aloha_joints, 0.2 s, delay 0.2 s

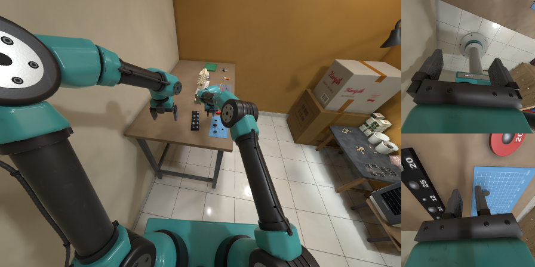R joints -17 71 53 -24 59 25, 826 -29 55, 11 1 -99, 7 -100 0, 28. L joints -16 22 111 -23 56 31, 550 206 257, 0 0 -100, 0 -100 0, 94. Camera 49 4 699, 67 3 -74, 5 -100 0
[-0.279, 0.381, 1.929, -0.409, 0.973, 0.536, 1.00, -0.304, 1.236, 0.918, -0.424, 1.023, 0.442, 0.30]

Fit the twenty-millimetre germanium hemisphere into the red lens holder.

[-0.279, 0.381, 1.929, -0.409, 0.973, 0.535, 1.00, -0.368, 1.247, 1.004, -0.618, 0.728, 0.610, 0.33]
